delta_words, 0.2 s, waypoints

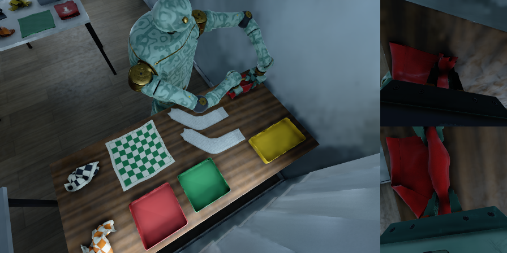R 317 985 717, 32 93 19, 50 0 -87, 24. L 434 988 780, -12 99 -8, 51 0 -86, 22. Base. Camera 1005, 0 91 42, 100 0 0

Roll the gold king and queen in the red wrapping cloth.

R down 1 tipaway 0 close 6 L down 1 away 1 tipaway 0 close 6 B500500500
